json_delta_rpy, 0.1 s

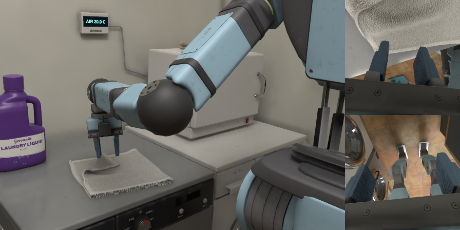R 589 33 1031, 0 0 -100, 0 -100 0, 94. L -189 626 946, 3 -15 -99, 84 -54 11, 40. Camera -694 -201 1328, 65 72 -27, 75 -66 5

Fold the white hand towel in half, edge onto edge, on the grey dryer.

{"left": {"position": {"x": 13.2, "y": 12.1, "z": -6.9}, "rotation": {"roll": 0.9, "pitch": -0.3, "yaw": -3.6}}}
